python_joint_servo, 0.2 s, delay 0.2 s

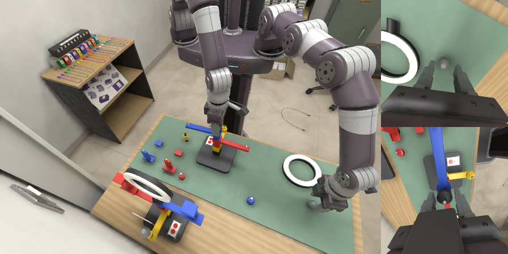R joints -39 34 30 79 0 36 126, 401 91 212, 1 0 -100, -100 -6 -1, 44. L joints 35 86 -10 65 0 38 -114, 483 492 61, 0 1 -100, 98 19 0, 44. Torso joints 840. Base. Camera 809 227 765, -53 -33 -78, -41 90 -11
right.servo_j([-0.689, 0.598, 0.520, 1.382, -0.008, 0.636, 2.205])
right.gripper.move(0.044)
left.servo_j([0.619, 1.505, -0.174, 1.141, -0.006, 0.660, -1.989])
left.gripper.move(0.044)
torso.move(0.840)
base.move(0.000, 0.000, 0.000)

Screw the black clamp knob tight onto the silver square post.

right.servo_j([-0.687, 0.596, 0.520, 1.385, -0.003, 0.633, 1.277])
